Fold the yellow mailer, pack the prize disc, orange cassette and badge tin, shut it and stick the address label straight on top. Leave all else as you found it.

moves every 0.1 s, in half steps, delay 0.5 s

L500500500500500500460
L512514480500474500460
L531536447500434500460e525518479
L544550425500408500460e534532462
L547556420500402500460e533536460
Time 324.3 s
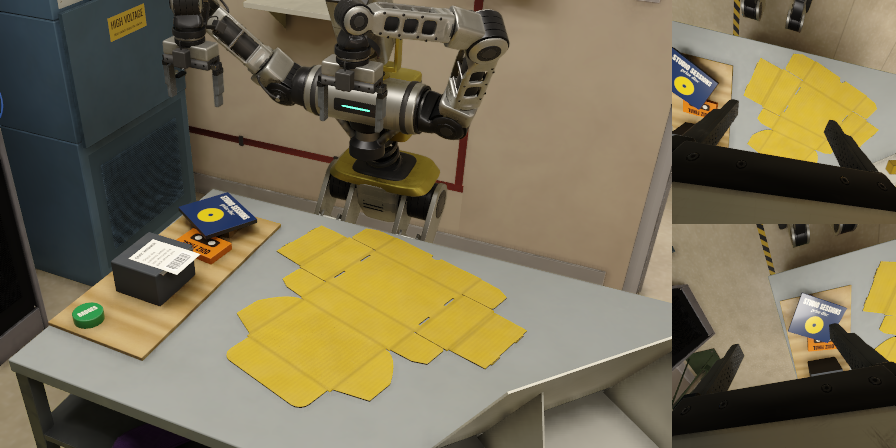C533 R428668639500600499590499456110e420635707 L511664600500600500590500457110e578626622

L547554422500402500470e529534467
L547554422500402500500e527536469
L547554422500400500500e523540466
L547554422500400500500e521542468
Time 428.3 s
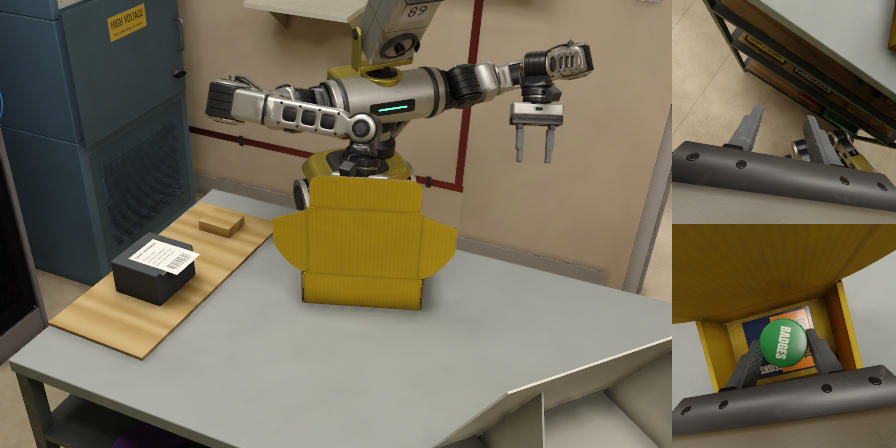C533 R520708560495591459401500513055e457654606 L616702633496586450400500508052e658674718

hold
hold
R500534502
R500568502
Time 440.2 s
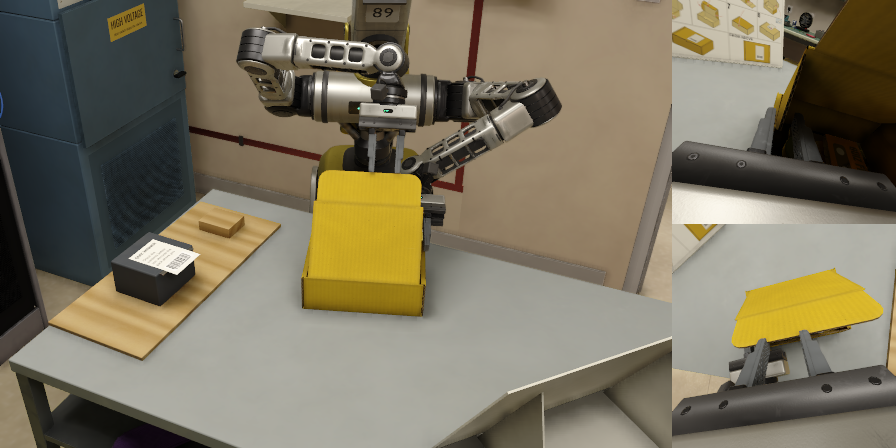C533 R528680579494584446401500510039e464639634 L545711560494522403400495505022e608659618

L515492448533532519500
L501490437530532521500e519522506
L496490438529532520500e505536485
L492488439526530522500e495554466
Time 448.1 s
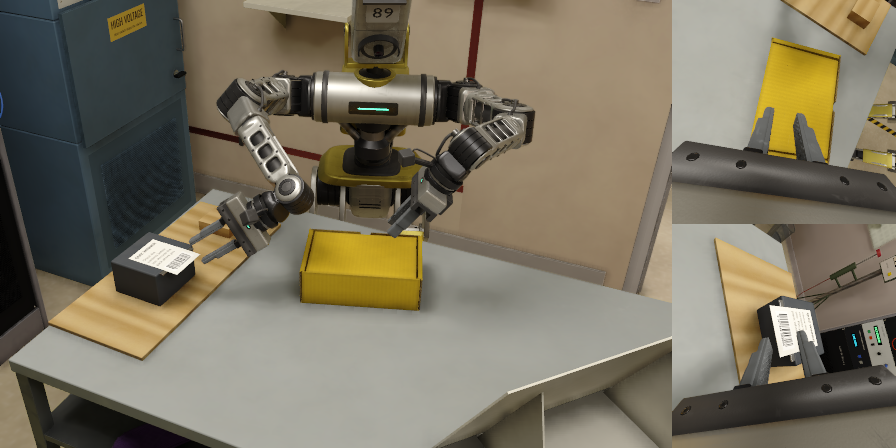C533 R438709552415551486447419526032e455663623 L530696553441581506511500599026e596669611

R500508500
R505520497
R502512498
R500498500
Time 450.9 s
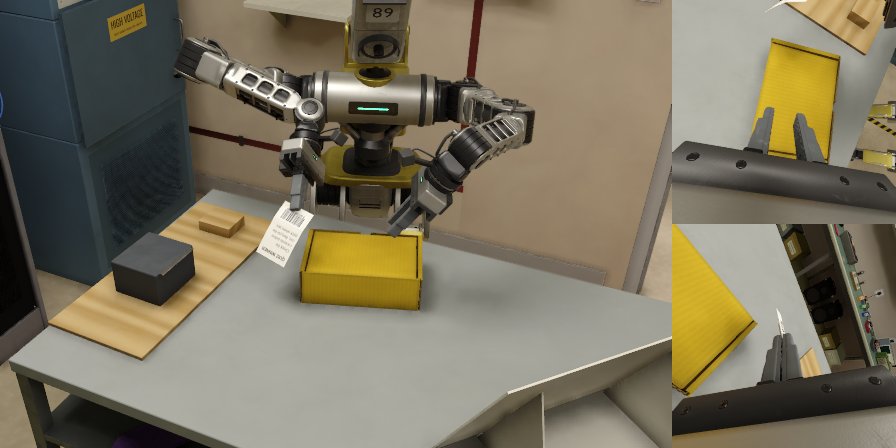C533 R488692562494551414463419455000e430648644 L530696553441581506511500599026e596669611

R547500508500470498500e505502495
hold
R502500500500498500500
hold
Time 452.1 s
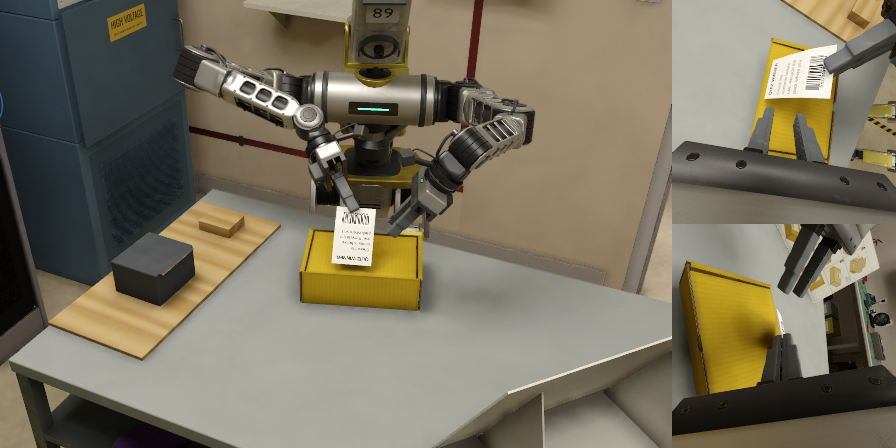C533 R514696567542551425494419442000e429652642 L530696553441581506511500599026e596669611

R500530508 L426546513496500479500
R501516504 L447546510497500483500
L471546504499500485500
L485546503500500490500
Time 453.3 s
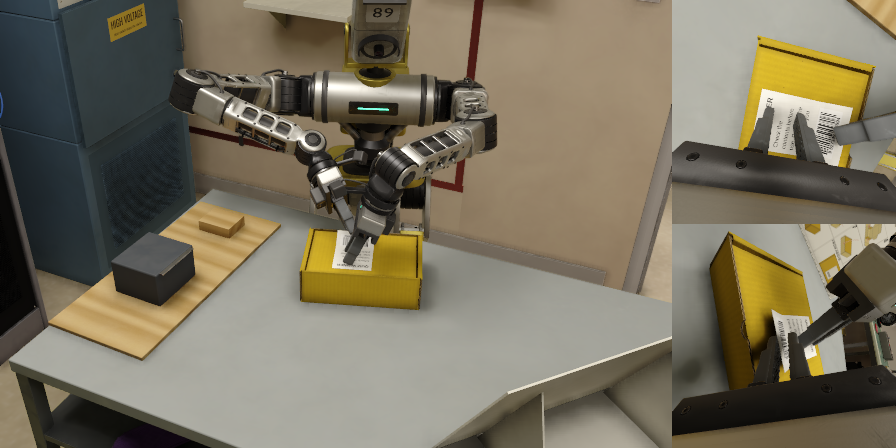C533 R514712574543551425494419442012e426663638 L510715557462593504511500599026e577672610

R440452543502500500540e449478581 L503480525
R437452538502500500523e449486588 L504474540
R441454537e455498583 L506486550
R465472521 L505514538
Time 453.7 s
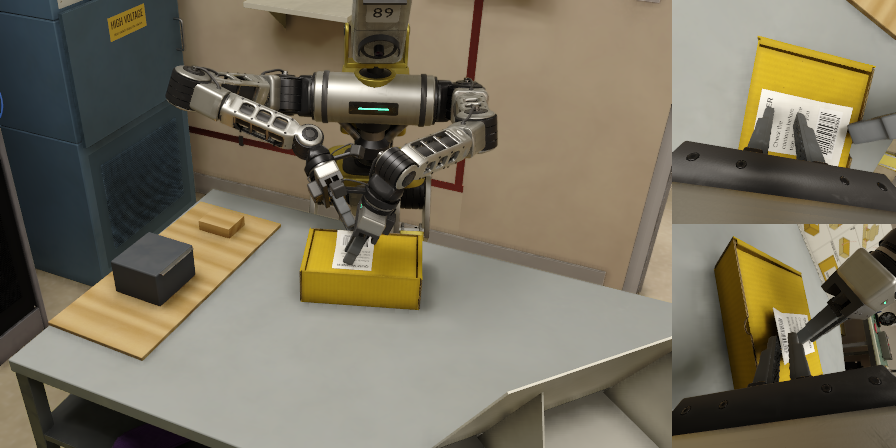C533 R511708580543550425494419442015e421661644 L510715557462592504511500599026e577672610

R489492506 L504536521
L502530509
L502504502
L510474500
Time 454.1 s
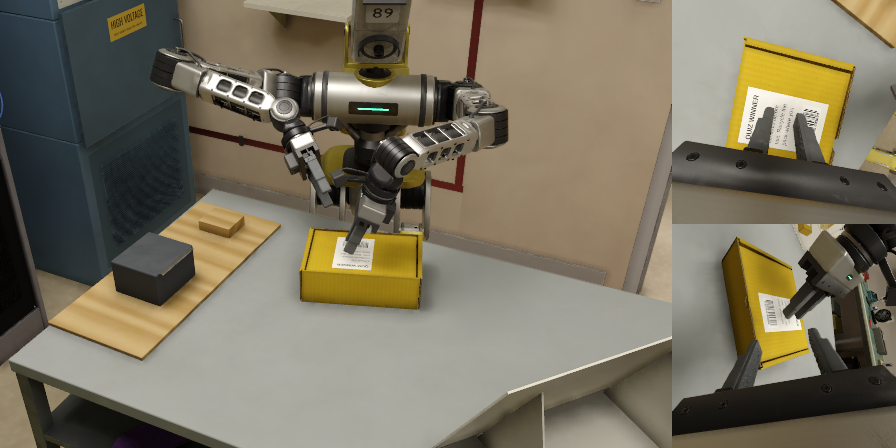C533 R499698588543551425494419442060e412658657 L511712564463593504511500599026e582669610

L525442497502500500504
L546430495501500504500
L565440493501502504513
L575448491501500504500e552480517
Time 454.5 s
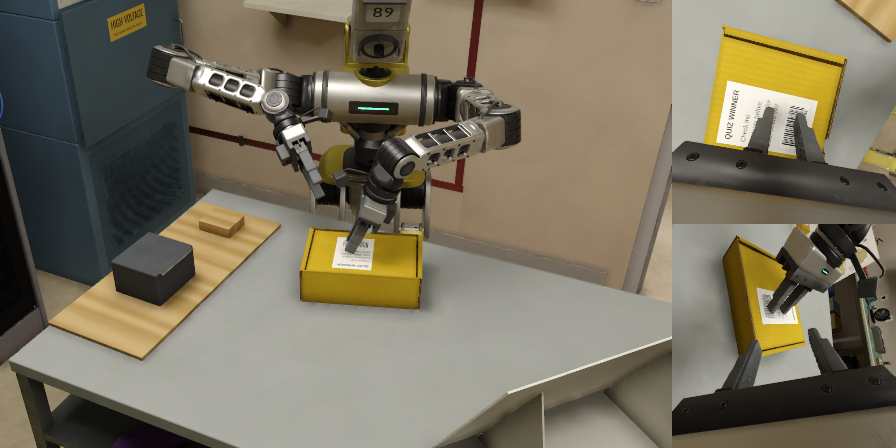C533 R496696590543551425494419442060e409659664 L511716568462592503511501599027e589669610

L575450491501500506527e551480519
R500498500 L575452493501500506500
L569456492501500504500
L542472494
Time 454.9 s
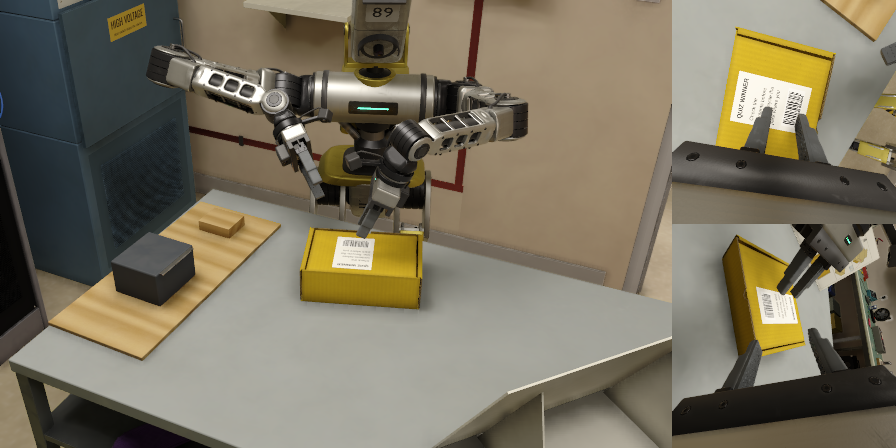C533 R496696590543551425494419441060e409659664 L521704567460592504511500599044e595665612

L515490499
L500502500500500500500
hold
hold
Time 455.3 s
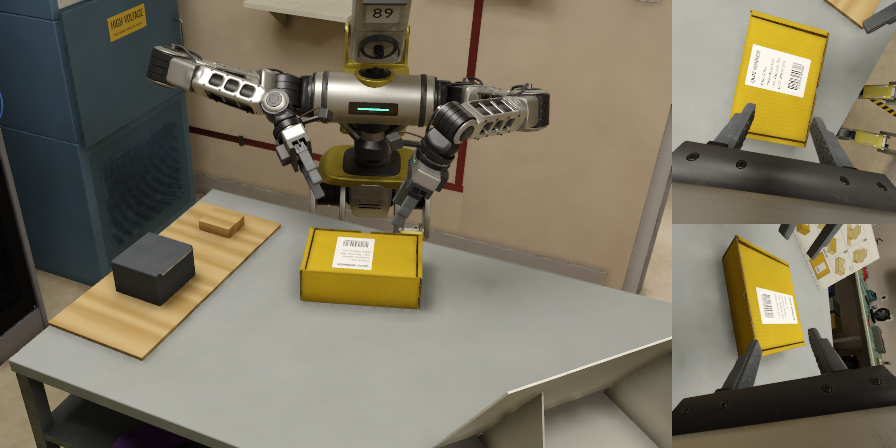C533 R496696590543551425494419441060e409659664 L537693565457590505511500599071e605662616

L500500500
hold
hold
R498500500
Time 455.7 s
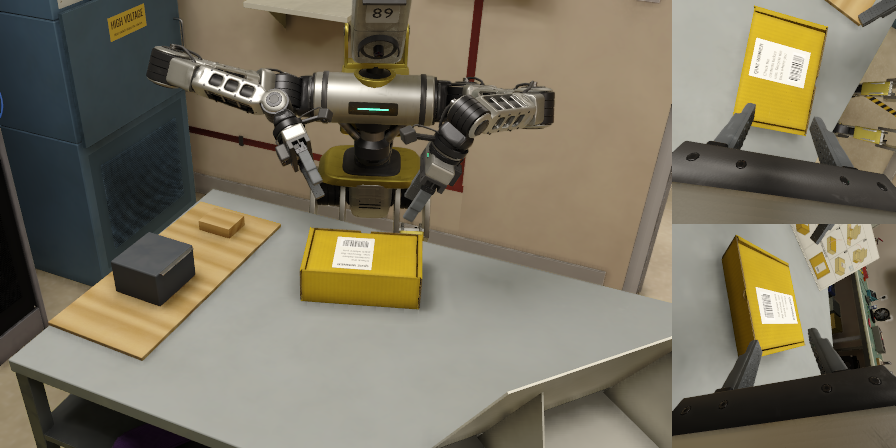C533 R496696590542551425494419441060e409659664 L539692565456590505511500599071e606662617

hold
R498500500
hold
hold
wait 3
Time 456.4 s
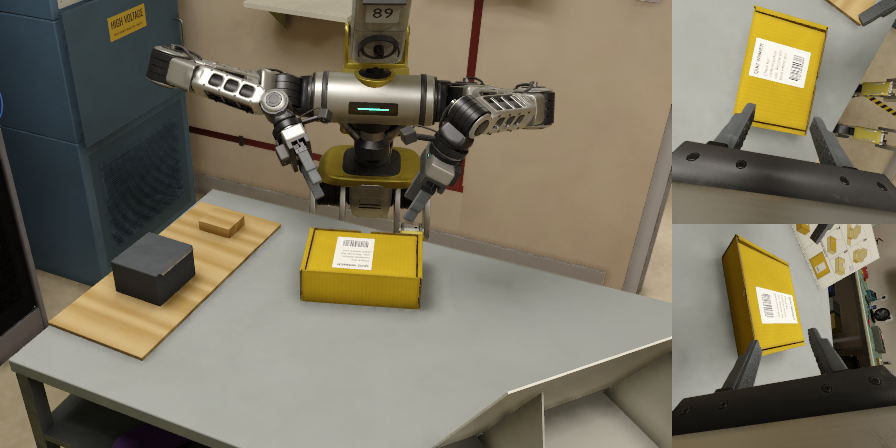C533 R496696590542551425494419441060e409659664 L539692565456590505511500599071e606661617

hold
hold
hold
hold
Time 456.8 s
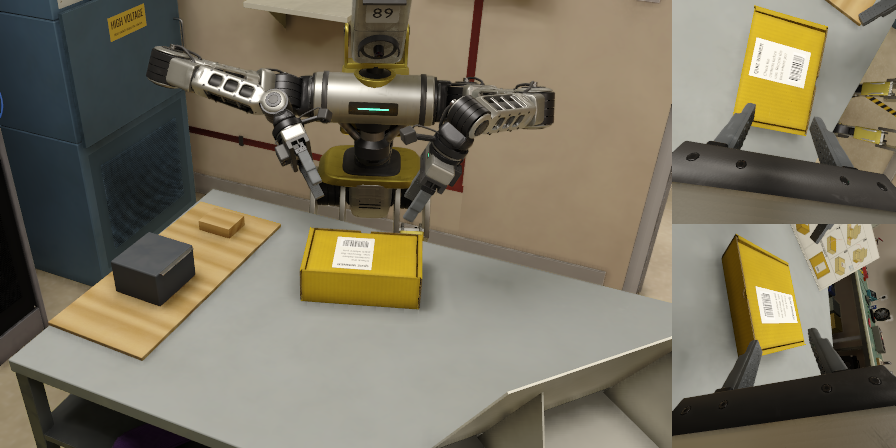C533 R496696590542551425494419441060e409659664 L539692565456590505511500599071e606661617

hold
hold
hold
hold
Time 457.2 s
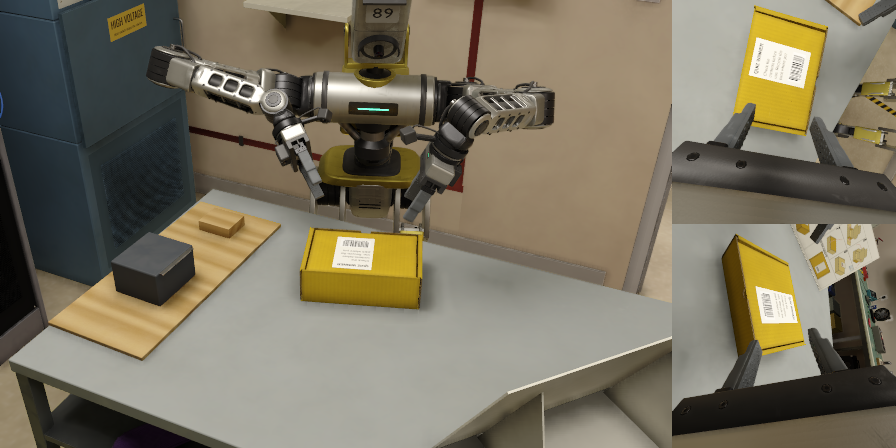C533 R496696590542551425494419441060e409659664 L539692565456590505511500599071e606661617

done
